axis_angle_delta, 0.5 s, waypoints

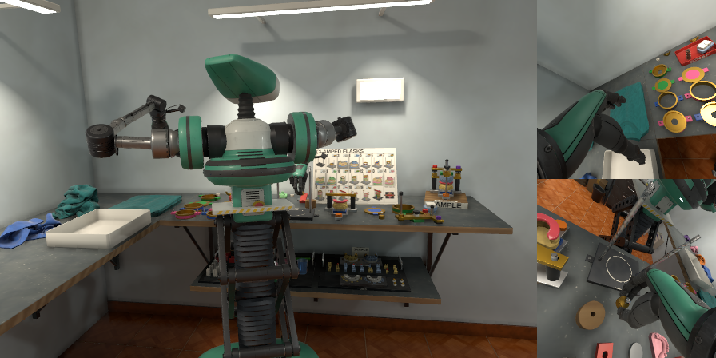R 442 -290 84, 1 1 -100, -80 60 0, 17, tips 15 30 124, 24 62 125, 5 61 125, -10 42 57, -22 41 52. L 398 332 335, -1 1 -100, -100 -1 1, 96, tips 15 12 123, 21 -106 124, 4 -106 125, -13 -107 122, -28 -104 102. Base. Camera -1461 141 523, 97 -14 -19, -15 -99 -3

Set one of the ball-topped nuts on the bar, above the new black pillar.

right position: -7.2 -10.2 4.4; rotation: -0.02 0.01 1.00 25.7; gripper: 0.2; thumb: 0.2 1.8 -0.6; index: -0.2 -1.0 -0.3; middle: 0.0 -0.8 -0.3; ring: 0.0 0.0 0.0; little: 0.0 0.1 -0.1
left position: 0.0 0.0 0.0
base: 0.0 0.0 0.0
